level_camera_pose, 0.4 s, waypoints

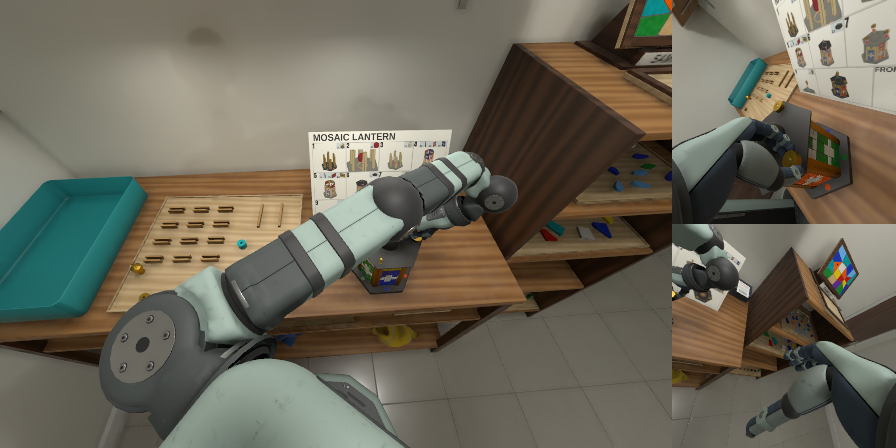R 401 262 81, 0 100 1, 55 -1 84, 81, tips 13 -10 103, 18 89 104, 3 90 105, -11 90 102. L 202 517 357, -1 100 -1, 98 1 -19, 20, tips 12 -23 104, 20 -54 105, 5 -57 105, -8 -36 47. Base. Head 33 53. Camera 684, 0 80 60, 100 0 0
R600566270500600501555499584081t500500500i500500500m500500500r500500500 L550629339499600499598501481020t500500500i500500500m500500500r500500500 B500500500 E500500

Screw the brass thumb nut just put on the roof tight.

R600566270501600500555499584081 L550627339500600499599500516029t500505500i500494501m500495500r500501501
